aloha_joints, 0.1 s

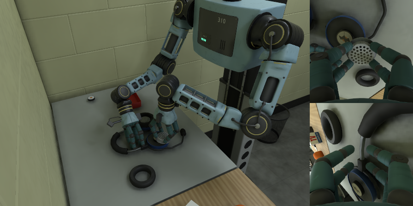R joints 17 9 -24 79 56 -72 111, 480 -7 27, 7 70 -71, -7 -70 -71, 19, tips 19 -19 131, 19 16 130, -19 16 129, -19 -23 131. L joints 22 16 -47 109 -155 107 164, 389 55 80, 8 -3 -100, -36 93 -5, 28, tips 19 22 130, 19 -23 131, -19 -23 131, -19 23 131. Torso joints 749. Base. Camera 760 641 705, -41 -72 -56, -86 52 -3
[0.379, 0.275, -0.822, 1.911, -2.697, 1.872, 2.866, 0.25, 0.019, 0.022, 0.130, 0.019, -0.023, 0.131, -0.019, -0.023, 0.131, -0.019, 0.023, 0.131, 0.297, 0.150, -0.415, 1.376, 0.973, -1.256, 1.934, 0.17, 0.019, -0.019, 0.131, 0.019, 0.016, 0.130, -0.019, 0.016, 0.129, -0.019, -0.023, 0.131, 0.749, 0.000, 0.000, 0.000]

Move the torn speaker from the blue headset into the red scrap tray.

[0.293, 0.496, -0.787, 2.105, -2.674, 1.755, 2.724, 0.12, 0.018, 0.008, 0.125, 0.021, 0.002, 0.121, -0.017, 0.002, 0.121, -0.017, -0.002, 0.121, 0.301, 0.180, -0.411, 1.448, 0.966, -1.314, 1.982, 0.22, 0.019, -0.021, 0.131, 0.019, 0.021, 0.131, -0.019, 0.020, 0.131, -0.019, -0.020, 0.131, 0.749, 0.000, 0.000, 0.000]
